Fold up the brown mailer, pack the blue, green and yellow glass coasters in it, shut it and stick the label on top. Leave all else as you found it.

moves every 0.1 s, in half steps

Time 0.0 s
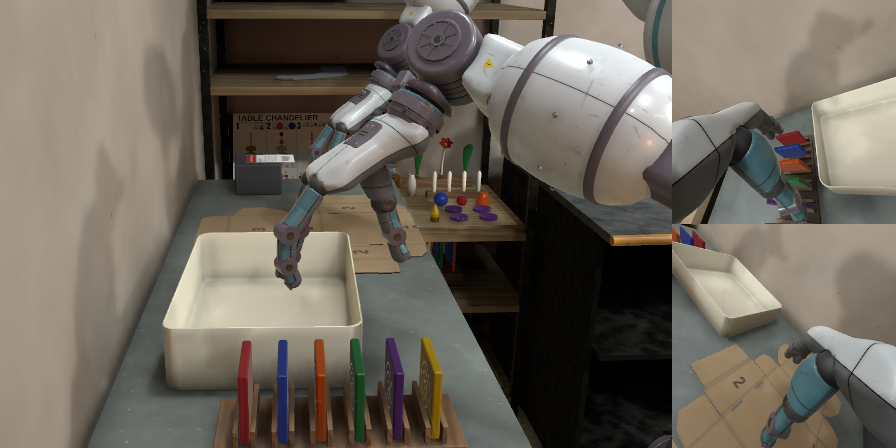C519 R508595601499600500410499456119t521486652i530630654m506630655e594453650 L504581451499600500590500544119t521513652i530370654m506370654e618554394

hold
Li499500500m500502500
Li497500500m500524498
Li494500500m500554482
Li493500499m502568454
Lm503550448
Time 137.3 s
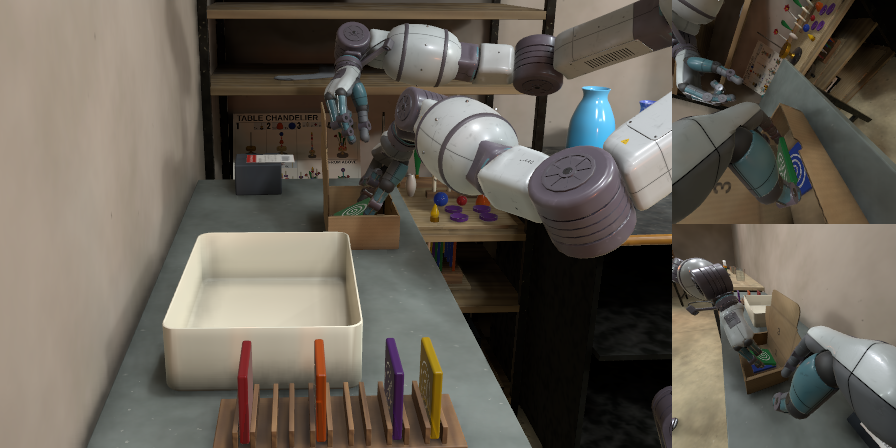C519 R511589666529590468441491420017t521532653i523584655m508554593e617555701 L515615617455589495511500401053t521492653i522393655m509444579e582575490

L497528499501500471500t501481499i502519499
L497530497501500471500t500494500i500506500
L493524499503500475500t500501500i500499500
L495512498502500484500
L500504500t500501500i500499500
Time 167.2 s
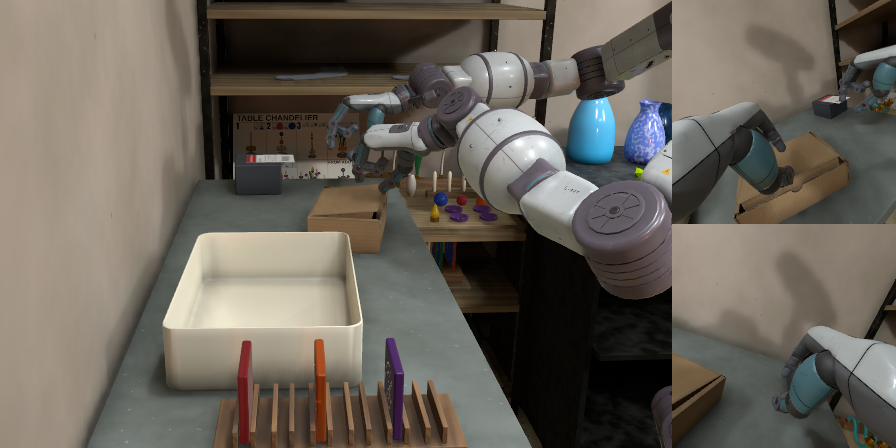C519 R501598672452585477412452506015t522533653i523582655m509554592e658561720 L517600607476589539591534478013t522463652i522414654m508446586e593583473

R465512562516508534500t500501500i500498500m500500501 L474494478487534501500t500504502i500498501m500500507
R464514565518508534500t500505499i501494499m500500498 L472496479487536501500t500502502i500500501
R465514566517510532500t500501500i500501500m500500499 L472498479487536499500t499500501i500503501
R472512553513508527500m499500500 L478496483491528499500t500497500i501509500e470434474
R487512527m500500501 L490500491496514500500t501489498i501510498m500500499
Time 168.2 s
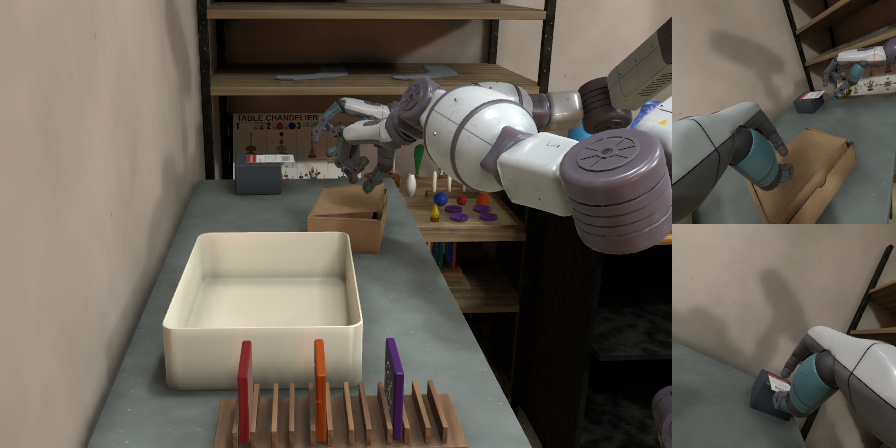C519 R492599688429570492429429503014t521534653i523582655m509554593e661580709 L511598602486593534581531450005t522460652i524422654m509446592e584564464

Lt500496499i500504499m500500499
R496502506502500504500 L497500499498504501500t501486496i502514496m500501496
R486504525505504513500 L490500491496514500500t502480494i503519494
R473514539510506520500 L482500483492522501500t500506502i499493502m500500499
R460536540510506520500 L475500480489528500500t499513504i498488504m500500503
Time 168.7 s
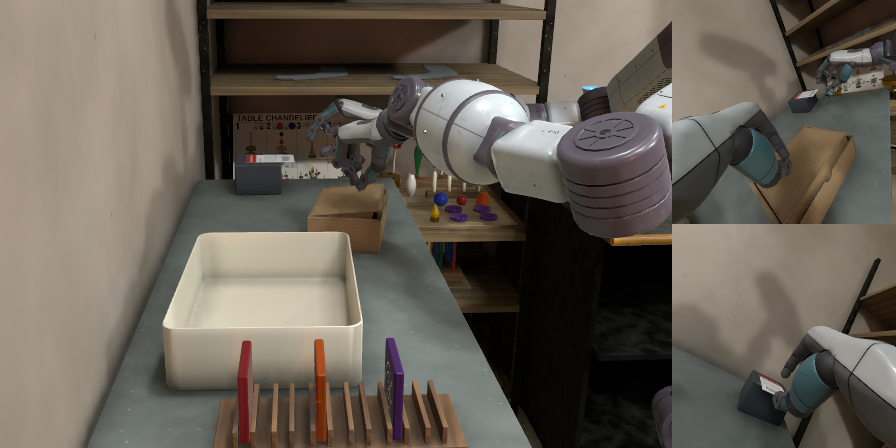C519 R487601694423563497437423501014t521534653i523582655m509554593e660585704 L509598600488594531574529439000t522453651i525429652m509446590e582559462

R456546529509504516500 L473496481487534501500t499512504i498489504
R464542513 L471492482487536501500m500500503
R480526504502502504500 L471492482487534501500t500501500
R494512500 L473492481487534501500
L475494482487534499500e476460521
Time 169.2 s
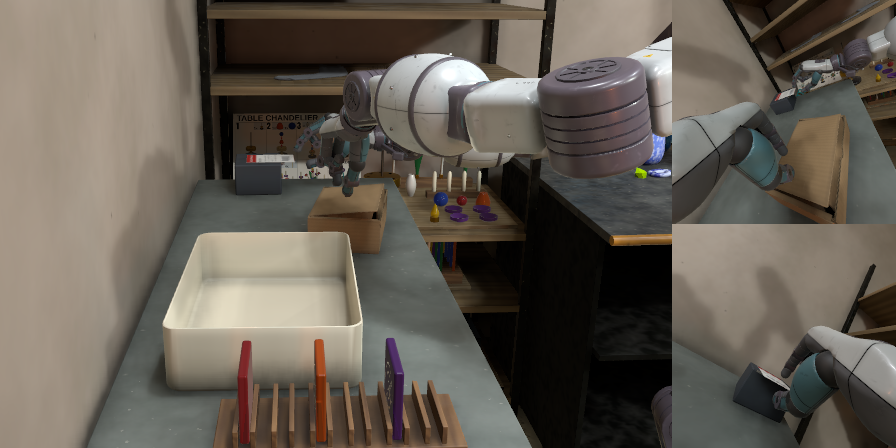C519 R481608697419559500441419500014t521534653i523582655m509554593e653592695 L502597595496597522550521416008t522462653i523421655m509446593e575542463

L473492483485534500500e479470528
R500502500 L474494485486534502500e483484533
L474494485487534501500e484492535
L476496484487534501500e482494540
L473494483486534502500e481490544
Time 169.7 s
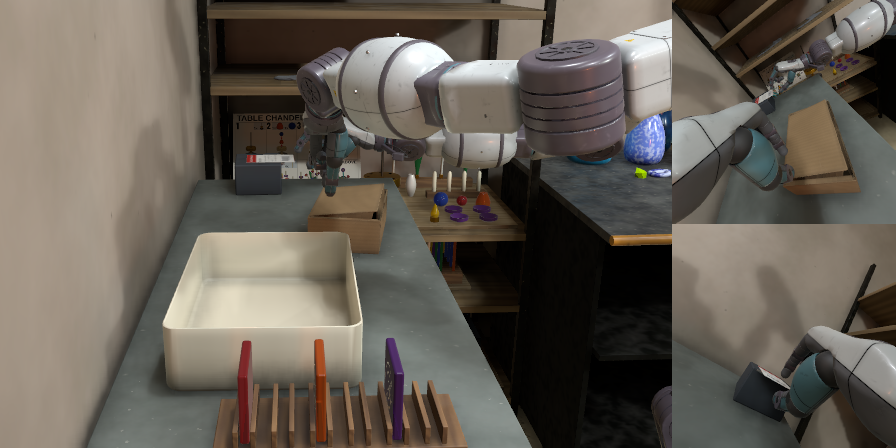C519 R481608696419559500441419500014t521534653i523582655m509554593e653592695 L495595590500599510520510403008t522462653i523421655m509446593e570538471

L474490485486534502500e482486546
L482496488489528500500e484488541
L487500490492520501500
L491496495
hold
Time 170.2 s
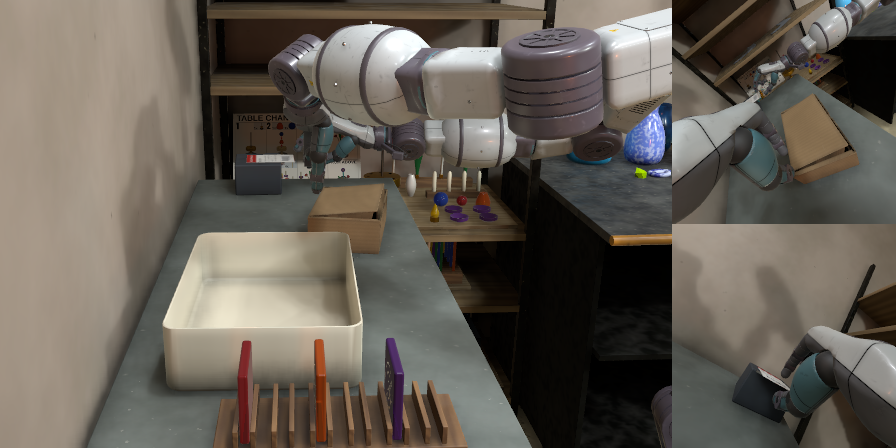C519 R481608697419559500441419500014t521534653i523582655m509554593e653592695 L491594587499600503501503400008t522462653i523421655m509446593e567535480

hold
hold
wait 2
L502502499
L502502499
hold
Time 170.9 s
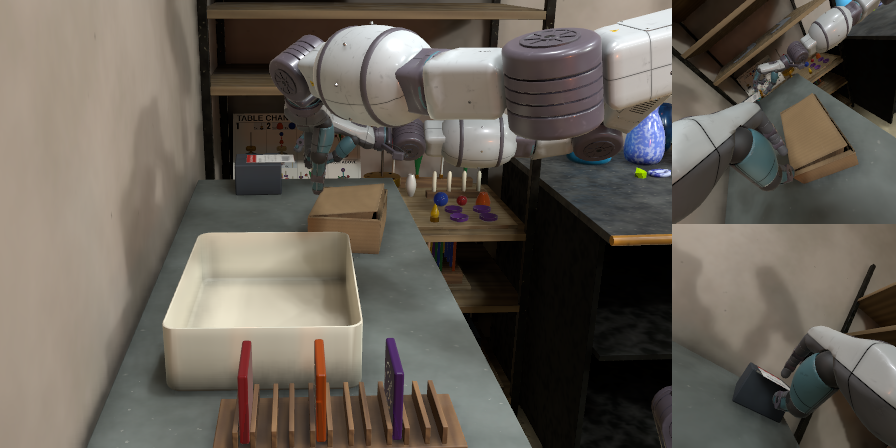C519 R481608697419559500441419500014t521534653i523582655m509554593e653592695 L491594587499600503501503400008t522462653i523421655m509446593e567535480

hold
R485504506
R471508510t500501500i500499500
R461506505t500505500i500495500
R462506498 L500502500
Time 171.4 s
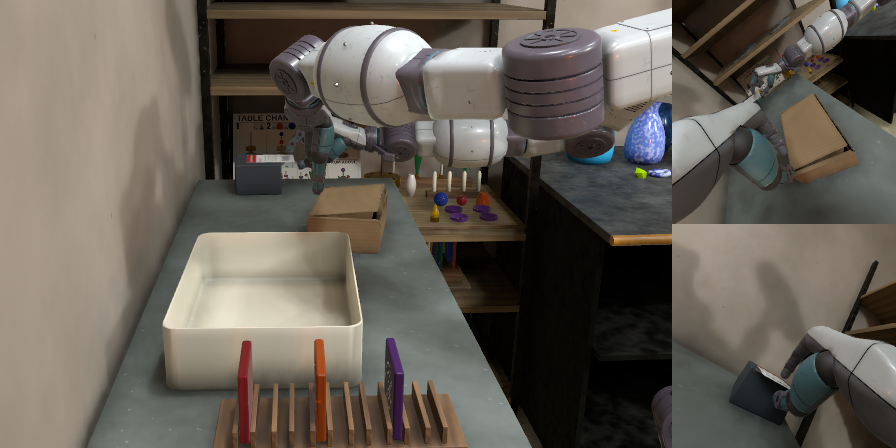C519 R474609698419559500441419500010t521536653i523580655m509554593e647590694 L491594587499600503501503400008t522462653i523421655m509446593e567535480

R472502496i500495500
R487502499t500503500i501495500
Rt500503500i501495500
R500500500t500503500i501495500
Rt500503500i501495500
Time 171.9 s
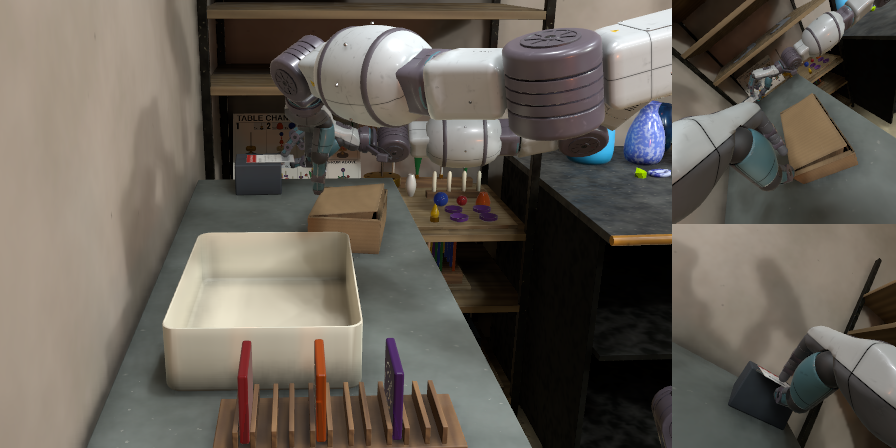C519 R472609697419559500441419500002t522541653i524572655m509554593e643589693 L491594587499600503501503400008t522462653i523421655m509446593e567535480

Rt500504500i500495500
Ri500495500
R500498500t500504500i500498500
R500492500t500504500i500500499
R503484501t500505500
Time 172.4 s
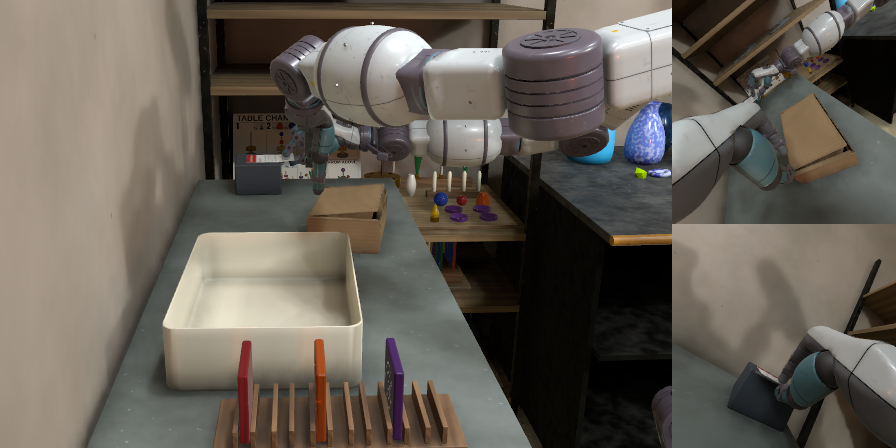C519 R472608697419559500441419500000t521546653i524569655m509554593e643589693 L491594587499600503501503400008t522462653i523421655m509446593e567535480

R503470501t500503500i500501500
R507454501t500502499i501496499m500500499
R511438500t500504498i501492498m500500496
R516436502t500501500i500499500m500500501
R511458500t500502501i500499501m500500501
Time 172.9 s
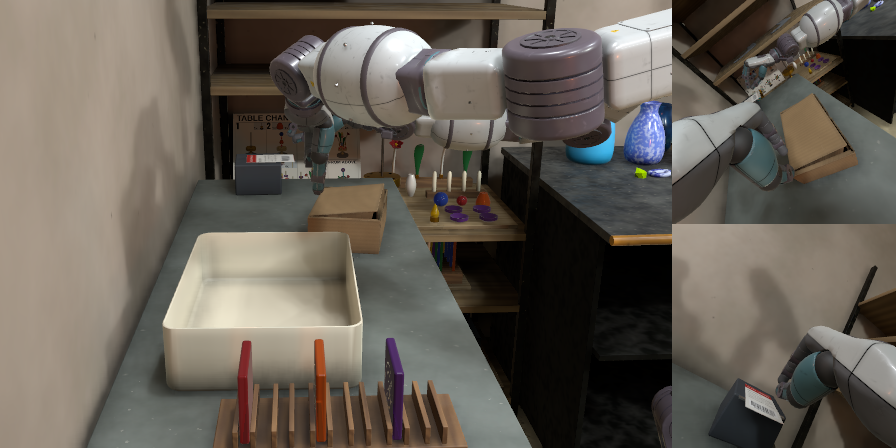C519 R475594698419559500441419500000t522548653i525567654m509554592e647585699 L491594587499600503501503400008t522462653i523421655m509446593e567535480

Ri500499501
Rt500501500i500499500
R498500501t500506498i501494498m500500499
Rt501510497i502490497m500499496
Rt500508498i501492498
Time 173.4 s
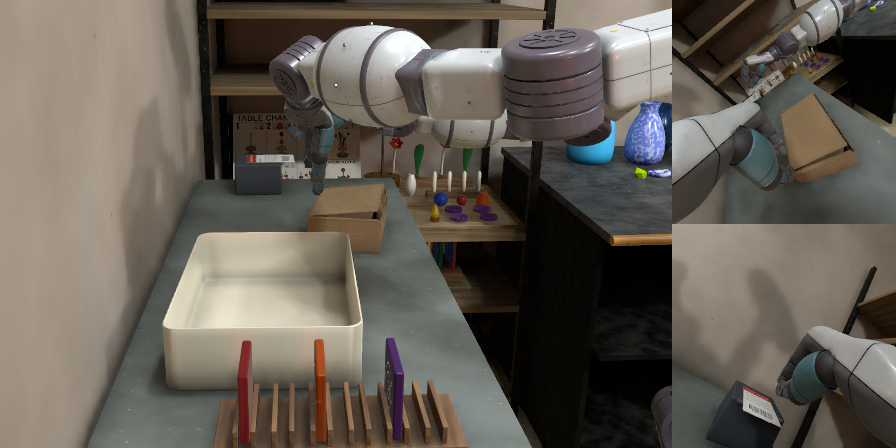C519 R474594698419559500441419500000t521550653i525566655m509554590e647584700 L491594587499600503501503400008t522462653i523421655m509446593e567535480

R502498499t500504499i500496499m500500496
Ri500497499m500500496
R500498500
Rm500501497
Rm500501499
Rt501503498
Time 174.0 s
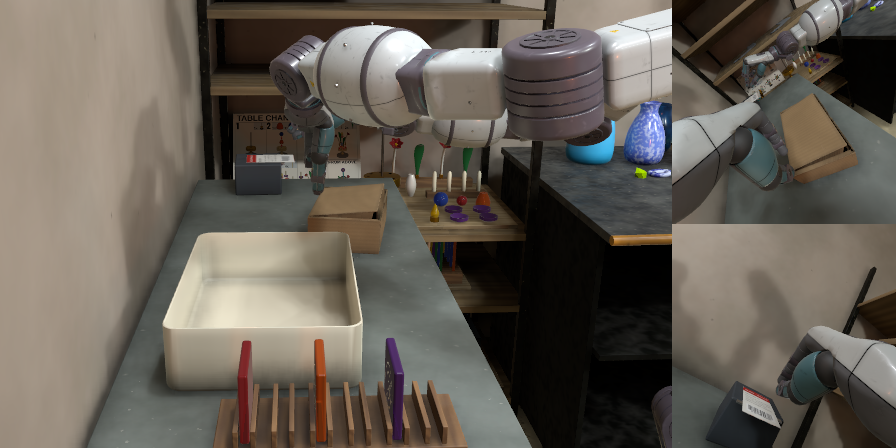C519 R475594698419559500441419500000t521550653i525566655m509555585e647584700 L491594587499600503501503400008t522462653i523421655m509446593e567535480

R505506502t501502499i501498500m500500501
R514518503t500495499i500505500m500500504
R518534501t500488500i499513500m500500506
R516550502t500486500i497519501m500500507
R509554501i498512500
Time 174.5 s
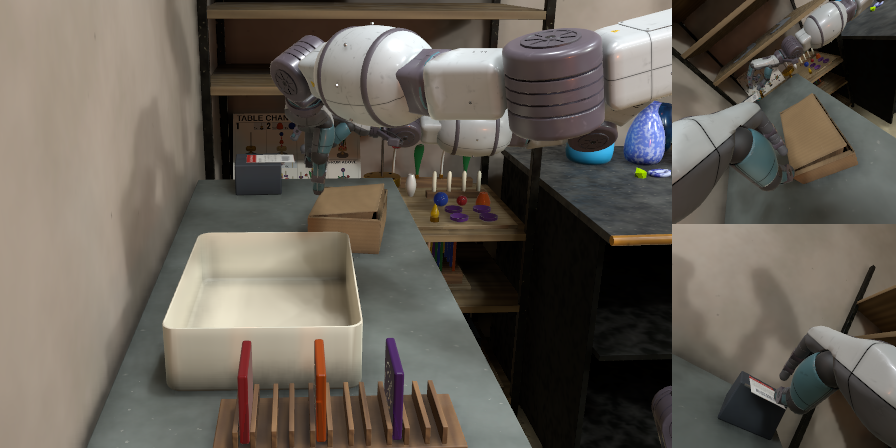C519 R478602698419559500441419500009t521538653i523580656m509555592e650587698 L492594587499600503501503400008t522462653i523421655m509446593e567535480

R500552500
R488540498i500499499
R477522496
R471508499
R473504498t500501500
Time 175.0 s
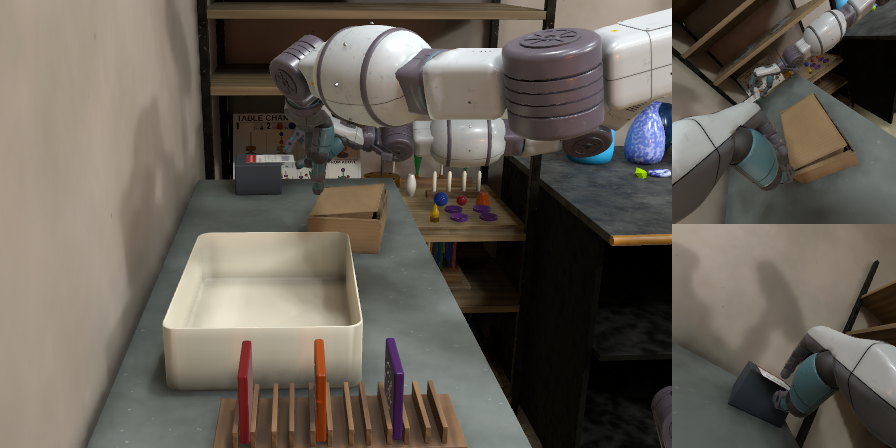C519 R473609698419559500441419500013t521535653i523581655m509555593e646590694 L491594587499600503501503400008t522462653i523421655m509446593e567535480

R481502497
R490500497
R496498500
hold
hold
Rt500501500i500498500
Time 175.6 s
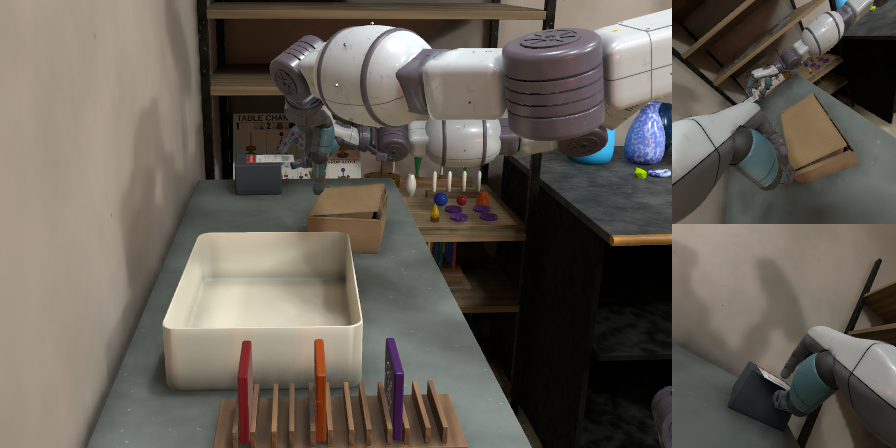C519 R471609697419559500441419500012t521536653i523581655m509555593e643589693 L491594587499600503501503400008t522462653i523421655m509446593e567535480

Rt500504500i501495500
hold
Rt500504500i501495500
Rt500504500i500495500
Ri500495500
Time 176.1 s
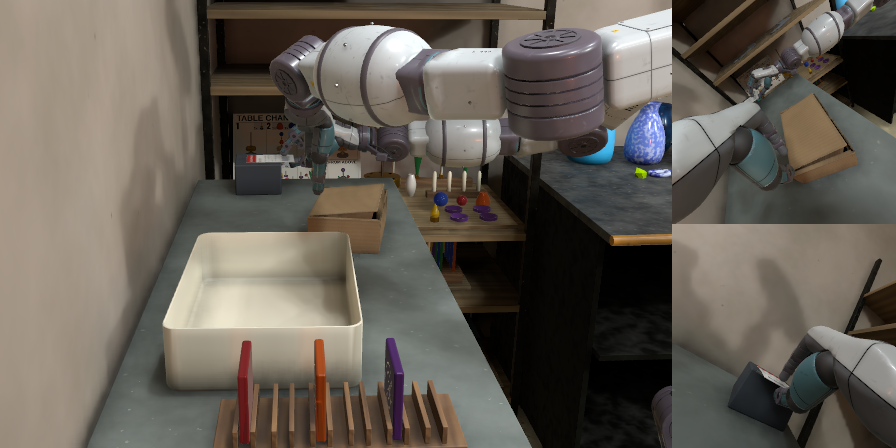C519 R471609697419559500441419500003t522541653i524574655m509555593e643589693 L491594587499600503501503400008t522462653i523421655m509446593e567535480

Rt500504500i501494500
Rt500504500i501494500
Rt500504500i501494500
Rt500504500
Rt500502499i500496498
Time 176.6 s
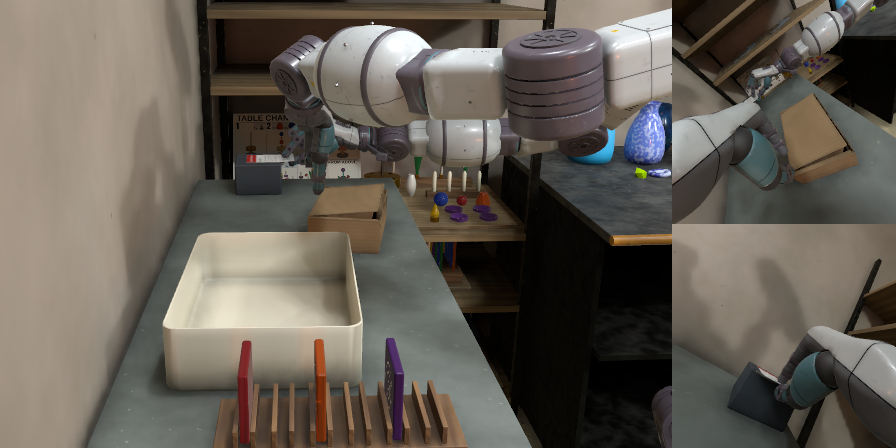C519 R471609697419559500441419500000t522545653i525568656m509555593e643589693 L491594587499600503501503400008t522462653i523421655m509446593e567535480

Rt500506498i501492497m500500497
Rt501511496i502487495m500499496
Rt501511496i502486495
Rm500500496
Rm500500496
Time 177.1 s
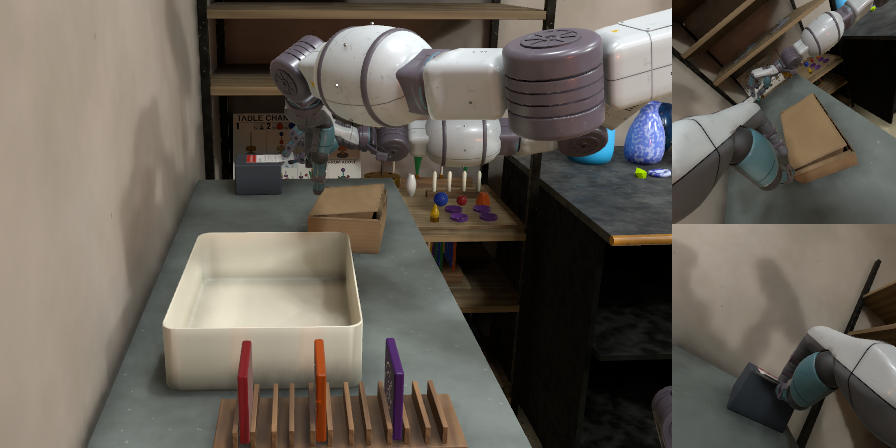C519 R471609697419558500442419500000t522548652i525567655m509554588e643589693 L491594587499600503501503400008t522462653i523421655m509446593e567535480

Rt501508498m500500496
Rm500500496
Rm500500496
Rm500500496
R500498500
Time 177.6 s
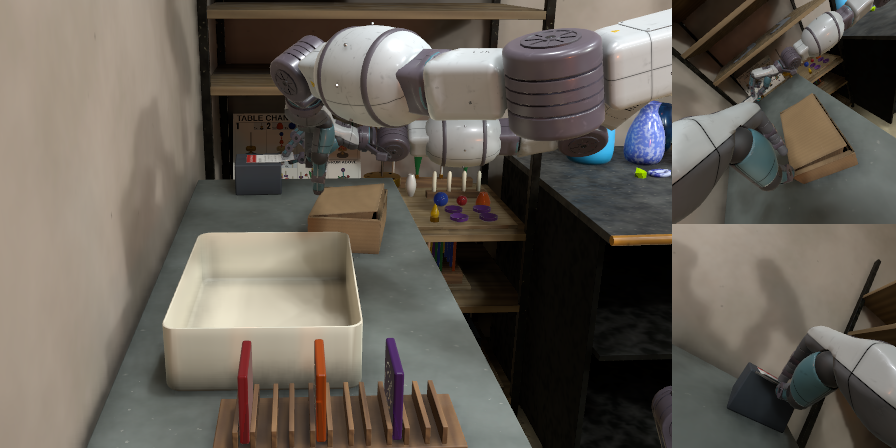C519 R471608697419558500442419500000t522548652i525567655m509554582e643589692 L491594587499600503501503400008t522462653i523421655m509446593e567535480

R500490500m500501497
R498484501
R497478499
R496468500
R491460499
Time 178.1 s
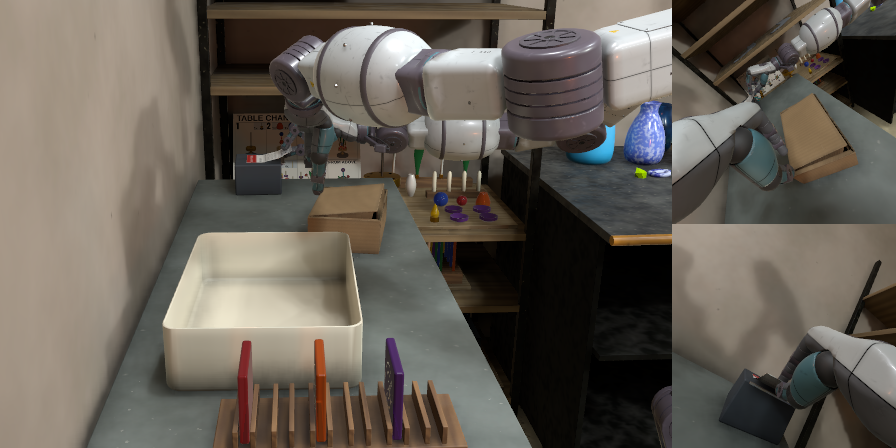C519 R470603697419559500441419500000t522549652i525564654m509555580e643587694 L491594587499600503501503400008t522462653i523421655m509446593e567535480

R488452498
R488448498
R496450500
R502456499
R504474500
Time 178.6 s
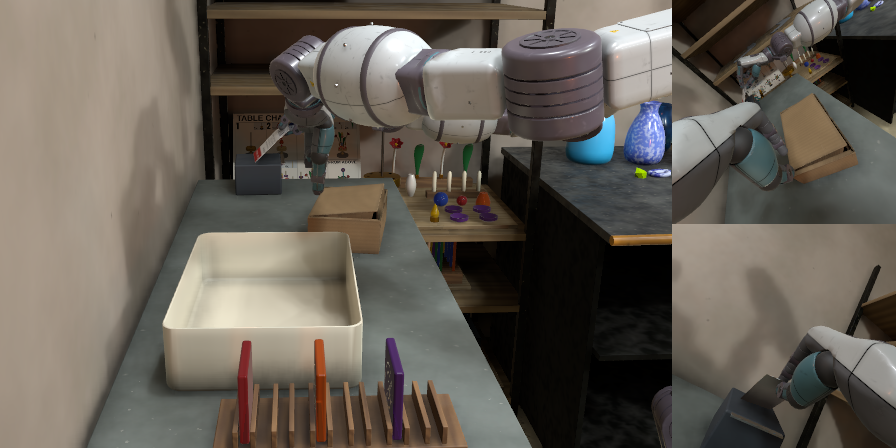C519 R469590697419559500441419500000t522549652i525564654m509555580e641582699 L491594587500600503501503400008t522462653i523421655m509446593e567535480

hold
hold
R498500501
R503496501
R518484501498502501500
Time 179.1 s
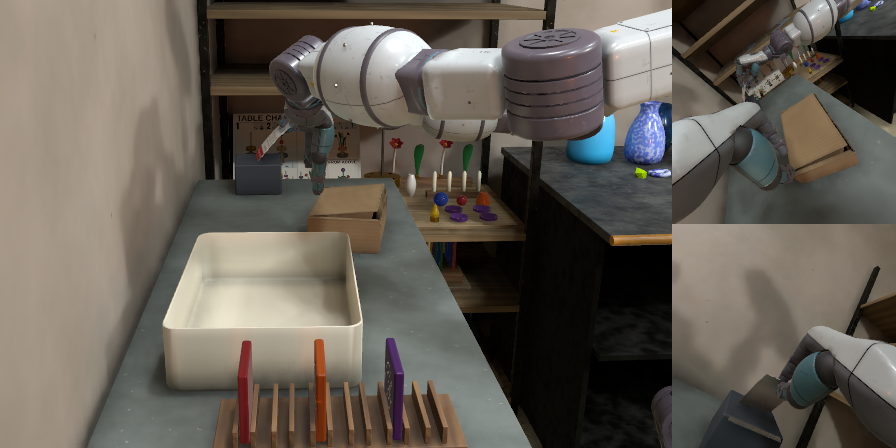C519 R469589697419559500441419500000t522549652i525564654m509555580e642581700 L491594587500600503501503400008t522462653i523421655m509446593e567535480

R534472495496504500500
R544470465496506500500
R546480434496510502500
R542494413496510502500e529588423
R536500408496510500500e522582416
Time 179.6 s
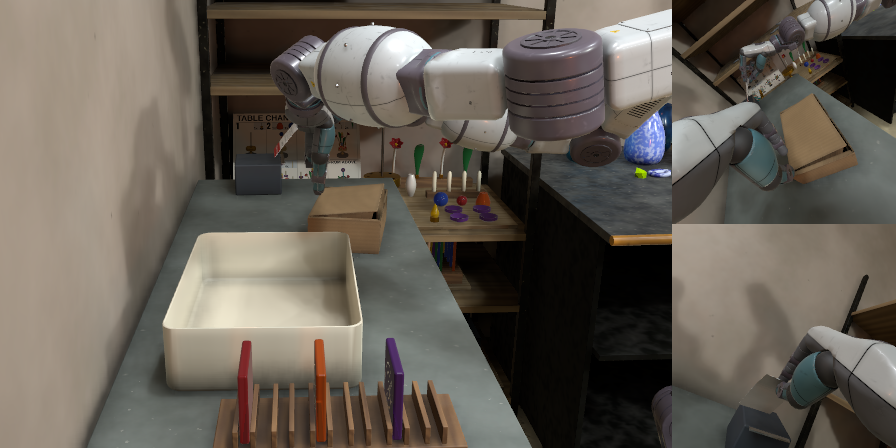C519 R481584683419559503442419508000t522549652i525564654m509555580e651595691 L492595587500600503502503400008t522462653i523421655m509446593e567535480

R531500407496510500500e515578405
R533504406496510502500e514574397
R533504406494510502500e514568393
R533500406494510502500e513560389
R533500406496510500500e513554384
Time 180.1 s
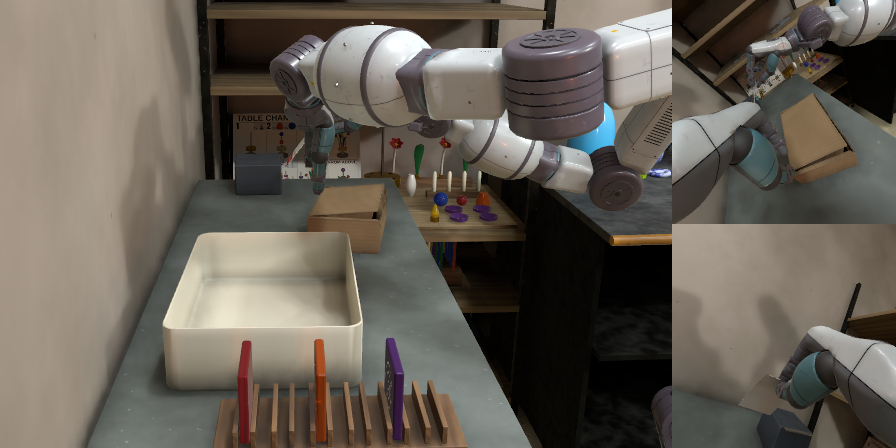C519 R490584658419558508443419517000t522549652i525564654m509555580e656613664 L491594587499600503501503400008t522462653i523421655m509446593e567535480

R533504406496510500500e513548380
R533504406496510502500e517542383
R533506406496510502500e519530410
R533508406496510500500e520518444
R532512409496510500500e519510468
